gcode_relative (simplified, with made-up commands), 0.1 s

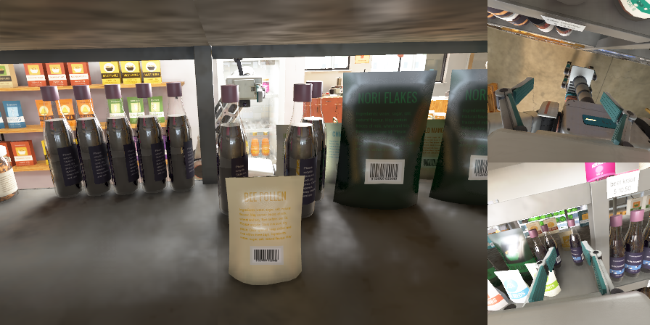R 420 -512 1652, 99 -9 -6, -9 -100 0, 60. L 327 217 1438, 0 0 -100, 0 -100 0, 144. Camera 1150 -567 1725, -95 7 -31, 8 100 -2

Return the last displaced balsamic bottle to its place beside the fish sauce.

G4 P0
